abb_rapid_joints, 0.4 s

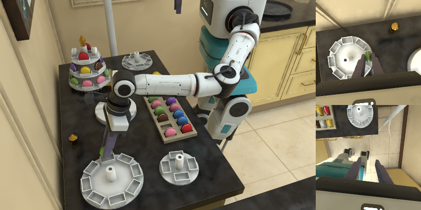R joints 134 52 -88 134 -45 97 -95, 240 -180 249, 0 0 -100, 0 -100 0, 50. L joints 69 60 -57 61 -110 80 10, 588 555 57, 31 7 -95, 22 -98 -1, 21. Torso joints 391. Base. Camera 472 1120 707, -7 -76 -64, -99 10 -1
T_ROB_R: MoveAbsJ [133.7,52.2,-88.2,133.6,-45.3,96.6,-95.3], vmax, fine, tool0;
T_ROB_R: g_MoveTo 50.0;
T_ROB_L: MoveAbsJ [69.3,59.9,-56.6,61.0,-109.8,80.2,9.6], vmax, fine, tool0;
T_ROB_L: g_MoveTo 21.0;
Set_torso [390.8];
Set_base [0.0,0.0,0.0];

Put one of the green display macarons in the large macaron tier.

T_ROB_L: MoveAbsJ [68.4,59.8,-56.7,60.7,-109.7,79.0,9.5], vmax, fine, tool0;
T_ROB_L: g_MoveTo 15.1;
